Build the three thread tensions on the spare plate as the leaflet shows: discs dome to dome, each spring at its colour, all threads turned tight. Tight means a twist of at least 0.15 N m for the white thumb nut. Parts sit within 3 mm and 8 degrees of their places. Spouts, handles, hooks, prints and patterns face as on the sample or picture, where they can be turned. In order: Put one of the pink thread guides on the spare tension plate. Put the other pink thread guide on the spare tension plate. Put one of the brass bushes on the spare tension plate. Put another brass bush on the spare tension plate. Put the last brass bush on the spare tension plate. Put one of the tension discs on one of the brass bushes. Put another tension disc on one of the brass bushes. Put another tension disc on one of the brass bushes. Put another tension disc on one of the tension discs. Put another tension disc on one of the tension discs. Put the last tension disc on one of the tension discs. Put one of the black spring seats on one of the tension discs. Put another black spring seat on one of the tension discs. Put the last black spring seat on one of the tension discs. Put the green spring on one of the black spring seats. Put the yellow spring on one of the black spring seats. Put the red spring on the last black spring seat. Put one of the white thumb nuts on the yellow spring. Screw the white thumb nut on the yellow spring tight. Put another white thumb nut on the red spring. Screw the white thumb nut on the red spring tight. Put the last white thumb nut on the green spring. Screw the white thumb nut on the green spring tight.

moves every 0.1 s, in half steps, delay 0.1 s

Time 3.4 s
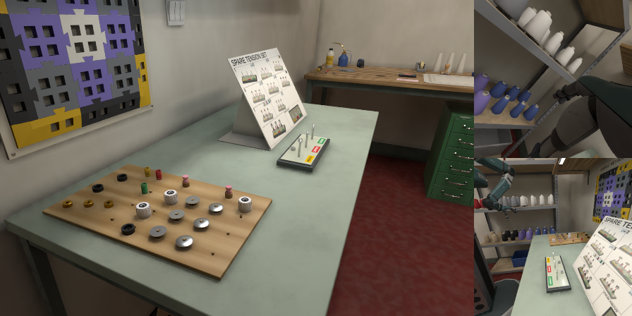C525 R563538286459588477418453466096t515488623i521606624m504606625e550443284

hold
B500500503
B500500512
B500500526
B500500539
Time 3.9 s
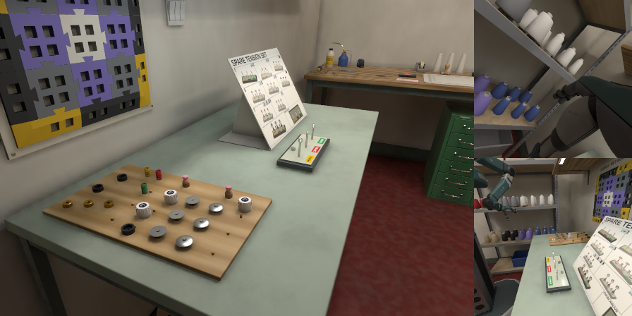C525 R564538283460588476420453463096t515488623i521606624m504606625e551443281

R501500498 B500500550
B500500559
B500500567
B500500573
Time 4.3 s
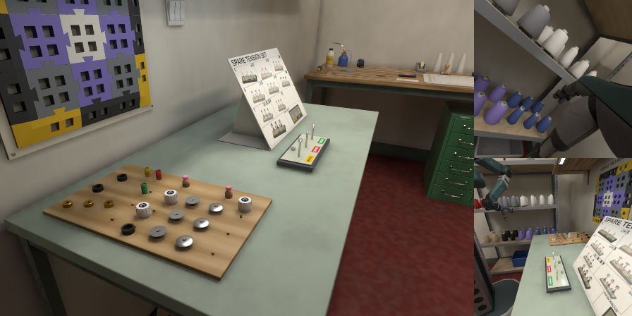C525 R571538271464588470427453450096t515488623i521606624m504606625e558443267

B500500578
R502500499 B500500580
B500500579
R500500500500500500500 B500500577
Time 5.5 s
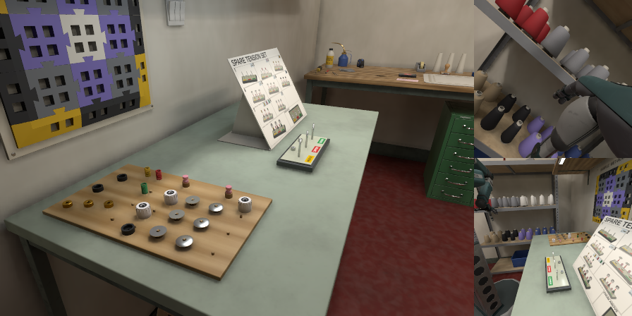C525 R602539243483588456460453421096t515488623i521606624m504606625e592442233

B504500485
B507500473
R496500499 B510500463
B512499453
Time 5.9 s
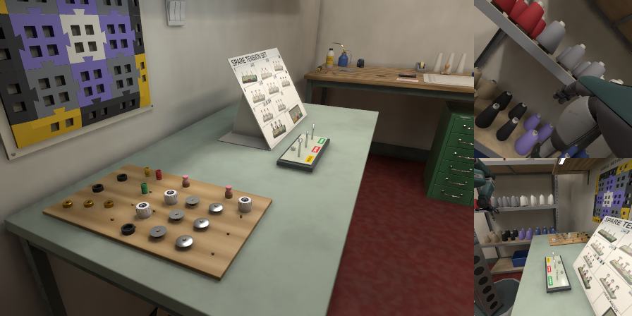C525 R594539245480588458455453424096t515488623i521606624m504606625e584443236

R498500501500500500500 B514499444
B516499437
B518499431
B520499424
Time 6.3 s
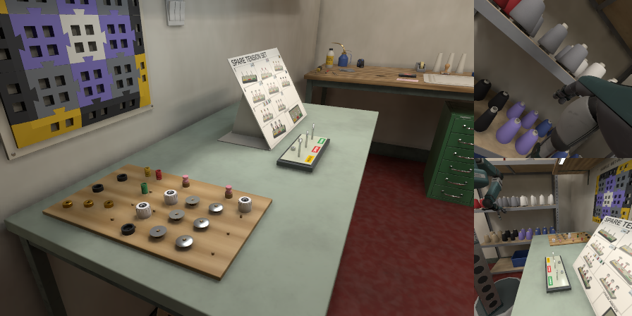C525 R576538252473588462442453433096t515488623i521606624m504606625e565443244

B521498420
B522498418
B522498419
B521498420
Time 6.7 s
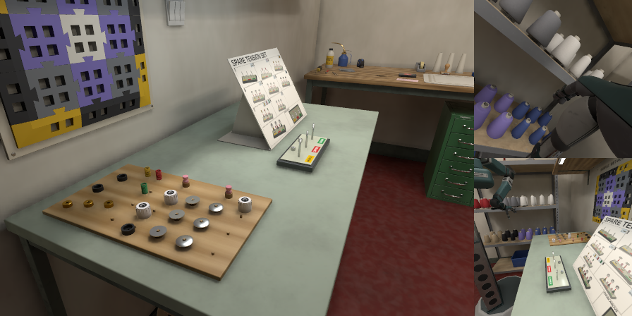C525 R554539265465588469428453449096t515488623i521606624m504606625e541443261

B520498421
B520498425
B519499432
B517499438
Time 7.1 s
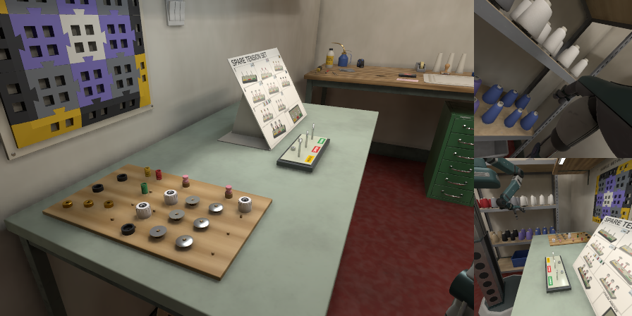C525 R537539282459588478418453466096t515488623i521606624m504606625e523442281

B514499445
B512499453
B509499464
B506499475
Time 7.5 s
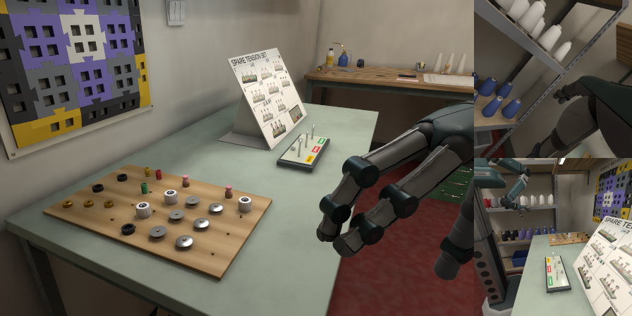C525 R528539295456588484414453478096t515488623i521606624m504606625e515442295

B503499486
R503498499
hold
hold
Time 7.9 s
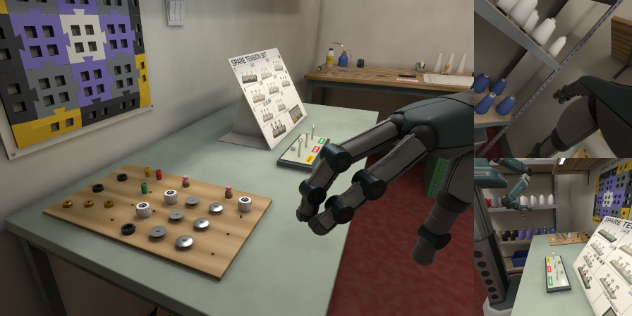C525 R527538297456588485414453480096t515488623i521606624m504606625e514442298

hold
B500500500
R500508500e500508500
R500522500e500522500
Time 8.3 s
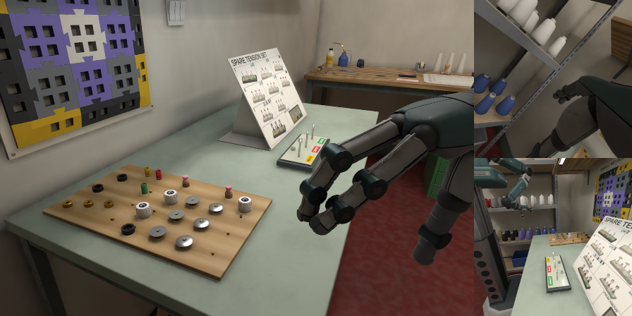C525 R527539297456588485414453480096t515488623i521606624m504606625e514443298

R500538500e500538500
R500550500e500548500
R500554500e502554501
R500548500e500548500
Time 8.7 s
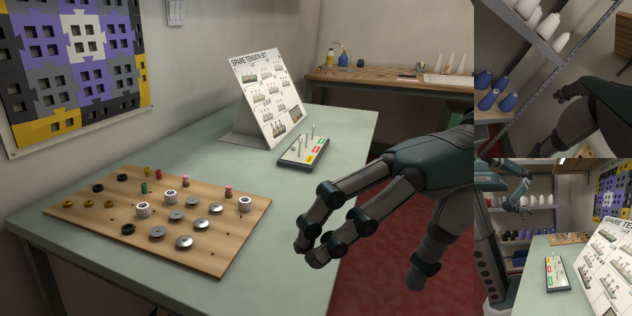C525 R527549297456588485414453480096t515488623i521606624m504606625e514453298

R500546500e500546500
R500544500e500544500
R500540500e500542500
R500530500e498532499
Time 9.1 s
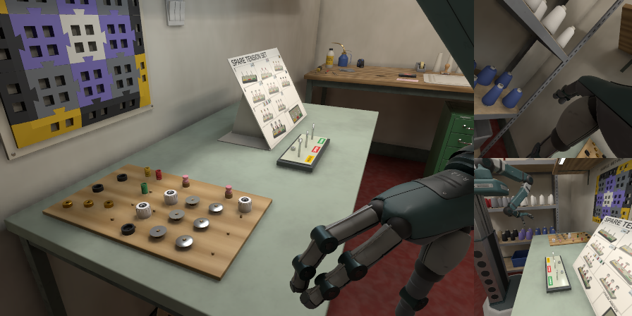C525 R527558297456588485414453480096t515488623i521606624m504606625e514462298

R500516500
hold
hold
hold
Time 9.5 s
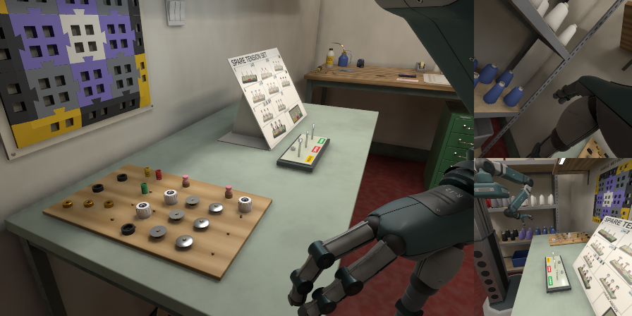C525 R527560297456588485414453480096t515488623i521606624m504606625e514464298

hold
hold
Ri501500500
Ri502500500m501500500
Rm502500500
Rm502500500
Ri501500500
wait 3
R494494512501506498500t500510501i500486501m500489500
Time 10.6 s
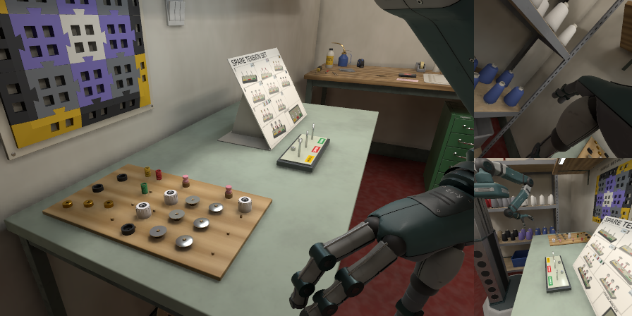C525 R527560297456588485414453480096t515488623i524605624m506606625e514464298

R483486527501512494500t500511501i500485501m500488500
R469476551502522492500t500514501i500488500m500488500
R456470572502530492500t500512500i500489500m500488500
R449464584503534490500t500512500i500488500m500488500
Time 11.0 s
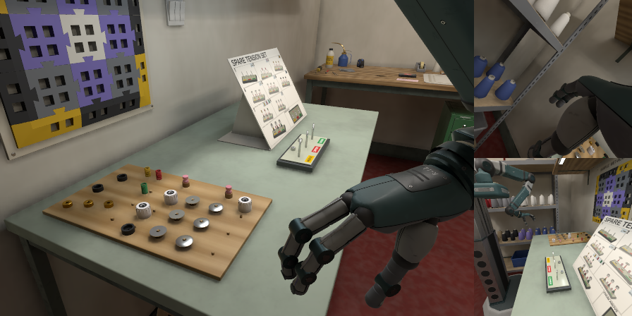C525 R521556307458591492410458493071t515503625i524588625m506591625e510454310

R451462589501534489500t500511500i500488500m500488500
R452460592501532489500t500511500i500488500m500488500
R453460595500532487500t500510500i500488500m500488500
R453460595500530487500t500509500i500494500m500488500
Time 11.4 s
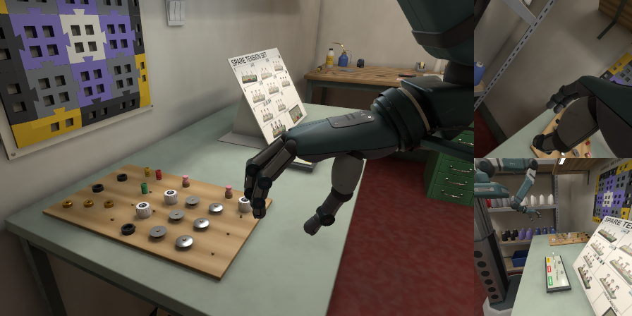C525 R511548326466594502407466514041t515517625i524572626m506575625e512432330

R456460597500528487500t500509500i500496500m500495500
R458460598500526487500t500503500i500498500m500496500
R458460598498524487500t500504500
R460460599498522487500t500503499i500497499m500497499
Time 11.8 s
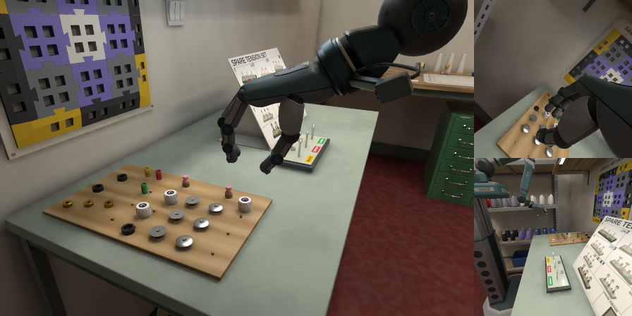C525 R502540346475597506409475532029t515524625i524568626m506568626e523410343

R461462601498522487500t501509498i500495499m500495498
R461462601496520487500t500501500i500501500m501500500
R461460601496518487500m500501501
R463460600496516487500i500503501m500502501
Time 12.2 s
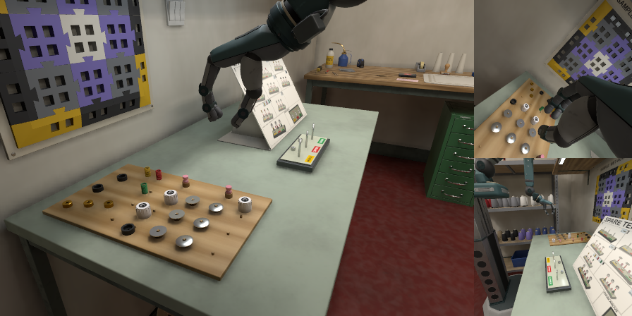C525 R494532366486599506412484546024t515528624i524567625m507566625e535397350

R463462600495516488500
R462462602495514488500
R463462600496514491500
R462462598496512491500
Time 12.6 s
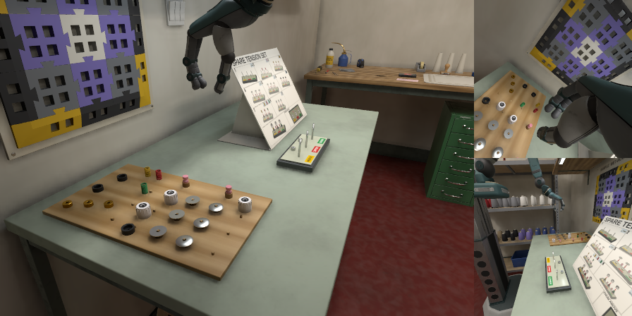C525 R486524387494600503417493555026t515526624i524568626m506567625e543392354

R466466591496510491500
R475474570497508494500
R485484546498504495500
R494492524499502497500
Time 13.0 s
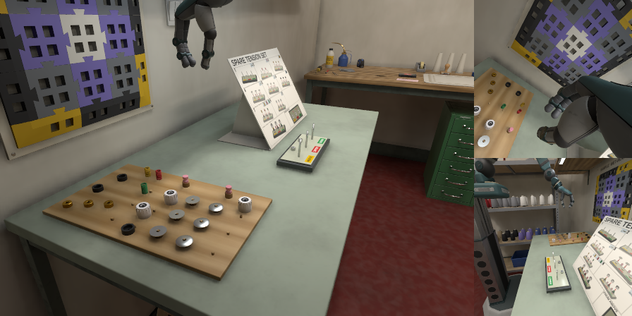C525 R480518401500600500420500560026t515526624i524568626m506567625e545392358

hold
hold
hold
R500502500
R500508500e501510498
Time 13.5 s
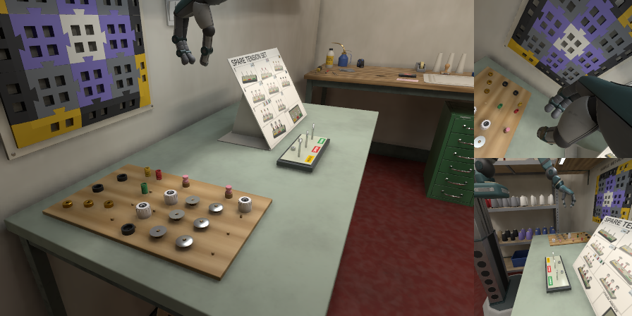C525 R480518402500600500420500561026t515526624i524568626m506567625e545393358

R500518500e501520498
R501528498e501530498
R500538500e500538500
R500548500e497546501
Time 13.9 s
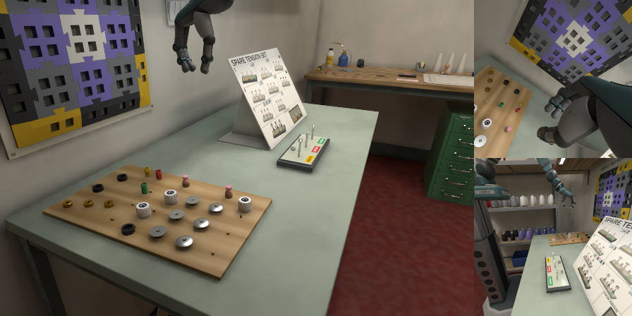C525 R480524402500600500420500560026t515526624i524568626m506567625e545398358

R500554500e495550504
R500548500e496546503
R500542500e500542500
R500540500e500542500
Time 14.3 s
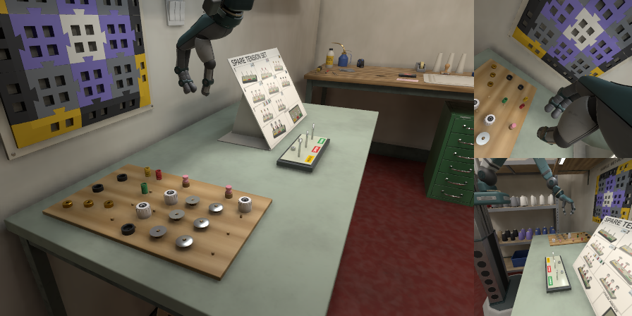C525 R480534402500600500420500560026t515526624i524568626m506567625e544408359

R500540500e501540498
R500540500e500542500
R500544500e500542500
R500542500e500542500
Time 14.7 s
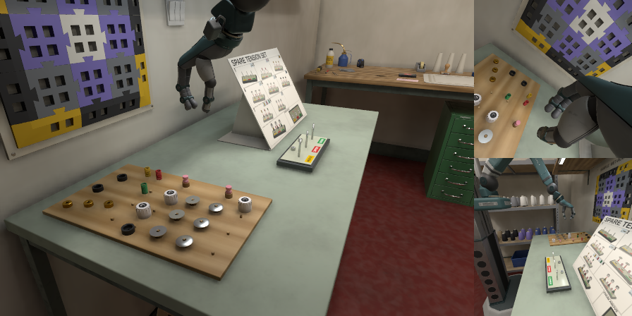C525 R480543402500600500420500560026t515526624i524568626m506567625e544417359

R500542500e500542500
R500540500e500542500
R500540500e501540498
R500542500e500542500
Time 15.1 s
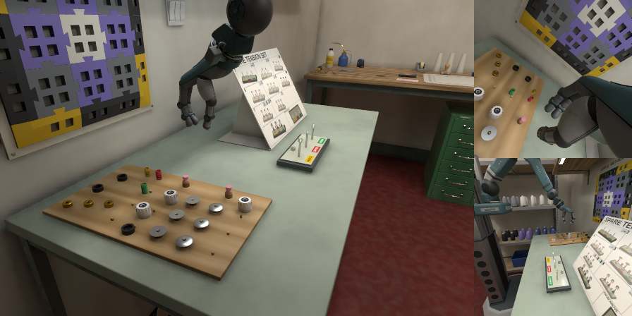C525 R480552402500600500420500560026t515526624i524568626m506567625e544426358

R500544500e500544500
R500544500e500544500
R500542500e500542500
R500540500e500540500
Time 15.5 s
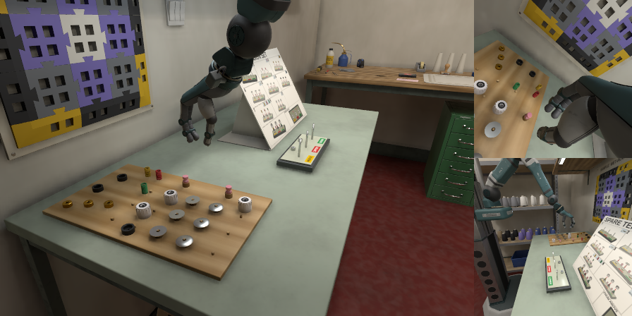C525 R480561402500600500420500560026t515526624i524568626m506567625e544435359

R500538500e501540498
R500542500e500542500
R501542498e500542500
R500540500e500540500
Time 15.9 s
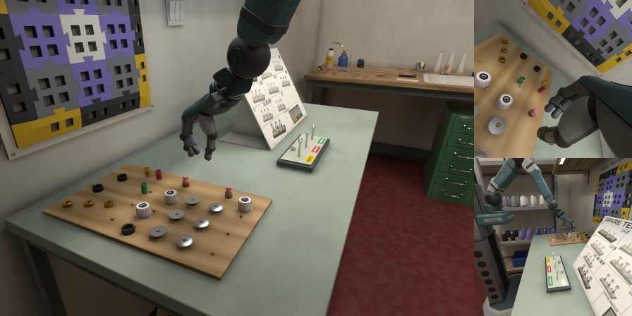C525 R480570402500600500420500560026t515526624i524568626m506567625e544444359

R500538500e501540498
R500534500e504538497
R500526500e506530497
R500514500e504518497
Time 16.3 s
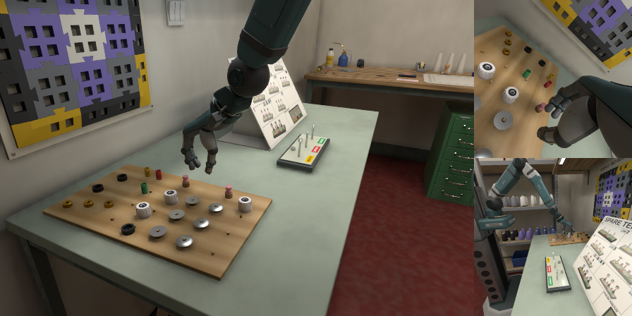C525 R480577402500600500420500560026t515526624i524568626m506567625e545451358

hold
hold
R491502504
R478502511
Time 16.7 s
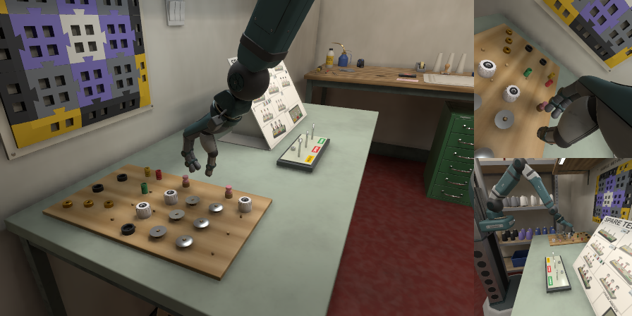C525 R479577403500600500420500560026t515526624i524568626m506567625e545452358

R463502519500498500500
R452500522
R458500521500498500500
R470500514
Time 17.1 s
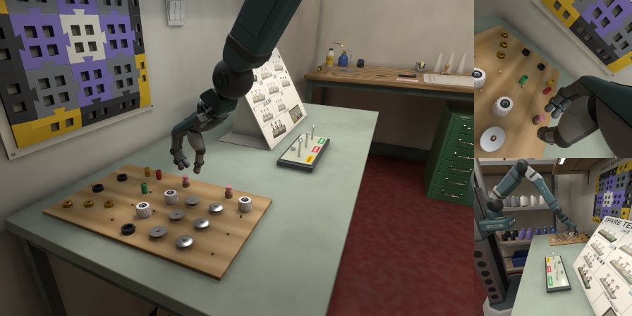C525 R471577407500600500420500559026t515526624i524568626m506567625e541457360

R486500506
R496500503500500500500
hold
hold
R500512500
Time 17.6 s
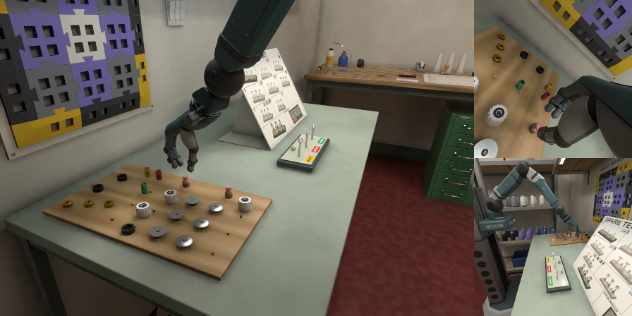C525 R469577408500600500419500559026t515526624i524568626m506567625e541458360

R502522501
R502532501
R502534501
R503530499
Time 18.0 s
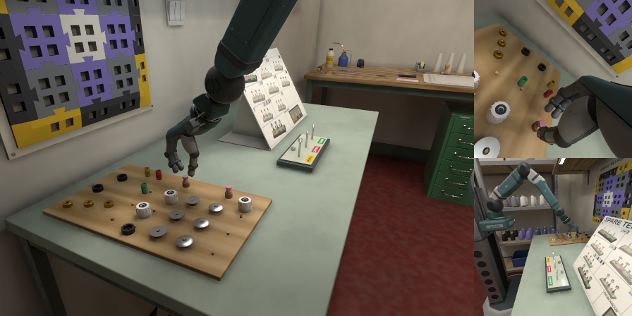C525 R469582408500600500420500559026t515526624i524568626m506567625e539461362

R502522501
hold
R500504500
hold
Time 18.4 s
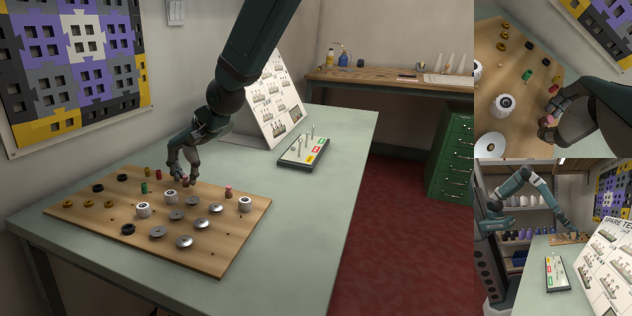C525 R470586408500600500420500559026t515526624i524568626m506567625e538463362

Rt500506500i500493500m500495500
hold
Ri500493499m500495500
Rt500505500i500493499m500495500
Rt500504500i500494500m500495500
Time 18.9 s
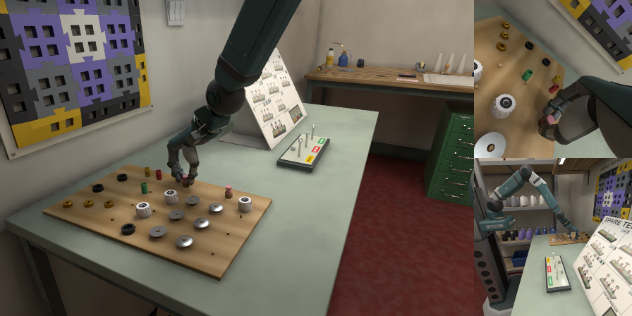C525 R470586408500600500420500559014t515532624i524560625m506562625e538463362

Rt500504500i500495500m500495500
Rt499500500i500499500m500495500
Rm500495500
Rt500505499i499497499m500498499
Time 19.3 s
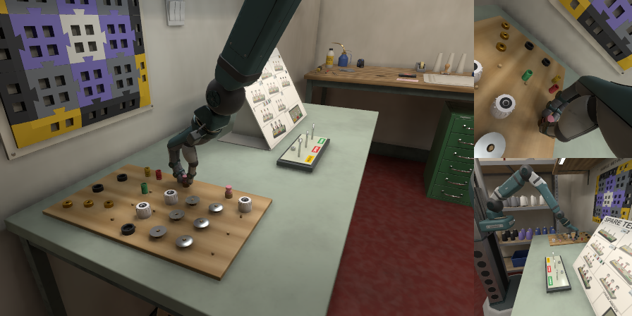C525 R469586408500600500420500559008t515534625i524556626m506557626e538463362

Rt501511497i499494498m500496497
Rt502515496i499493498m499495497
Rt502512496m499494497
hold
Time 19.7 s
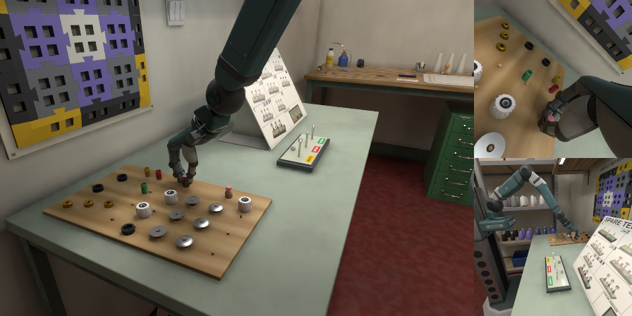C525 R470586408500600500420500559004t515536624i524555625m506557626e538463362

Rm500494497
hold
hold
R500484500
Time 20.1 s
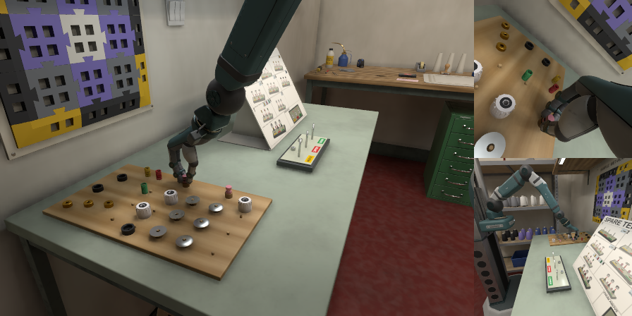C525 R470586408500600500420500559004t515537624i525555626m506556625e538463362

R500462500
R506430505500502500500
R518412514500504500500
R543422534500510500500i498493498
